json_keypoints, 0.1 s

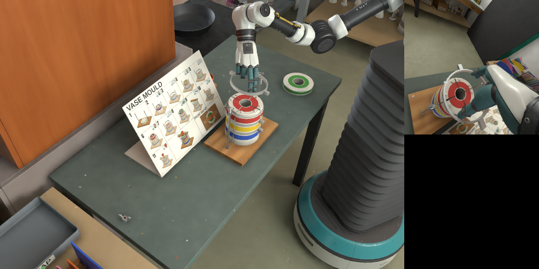R 583 -215 267, 3 7 -100, 32 94 7, 96, tips 15 -6 125, 24 105 125, 6 107 125, -10 40 66, -22 39 60. Base. Camera 1175 745 1148, -27 -64 -72, -92 39 0
{"arm": {"points": [580.2, -222.8, 386.4, 564.7, -269.3, 262.5, 602.2, -159.9, 270.9], "thumb": [15.3, -6.4, 124.7], "index": [23.7, 104.6, 124.7], "middle": [6.1, 106.5, 125.4], "ring": [-9.7, 39.9, 65.9], "little": [-21.6, 38.7, 59.5]}, "base": [0.0, 0.0, 0.000]}

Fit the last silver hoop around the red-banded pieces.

{"arm": {"points": [597.4, -199.8, 354.5, 582.1, -254.9, 234.1, 614.1, -143.4, 234.9], "thumb": [17.3, -24.2, 117.7], "index": [24.1, 105.6, 124.1], "middle": [5.7, 123.1, 120.4], "ring": [-9.8, 39.9, 65.5], "little": [-21.2, 38.8, 59.0]}, "base": [-0.1, -0.1, 0.000]}
